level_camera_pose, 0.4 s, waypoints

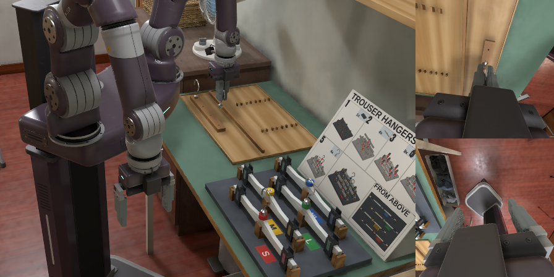R -94 720 840, 0 100 0, -86 0 -52, 94. L 93 803 1551, -1 100 1, -92 0 -40, 7. Base. Camera 931, 3 53 85, 100 -6 0
R477680460500600500414500448094 L523701638499600501408500460007 B500500500

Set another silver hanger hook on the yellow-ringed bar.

L539697603500600500408500460000
